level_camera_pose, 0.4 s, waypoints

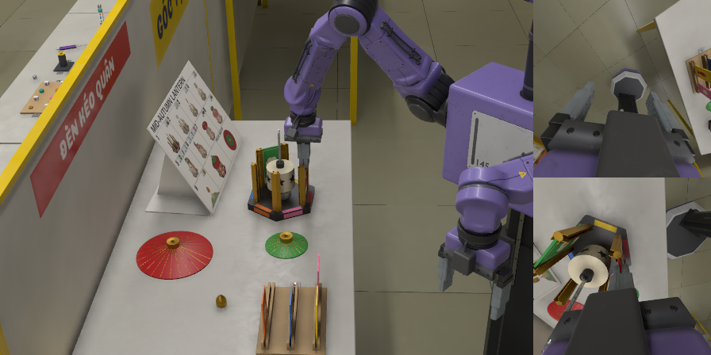R 47 1106 1804, 0 100 0, 99 0 -17, 2. L 304 912 1027, 0 100 0, -69 0 73, 94. Base. Camera 1239, -3 54 84, 100 5 0
R512777701500600500599500483002 L576728507500600500431500573094 B500500500

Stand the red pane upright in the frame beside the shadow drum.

R512777701500600500599500483015
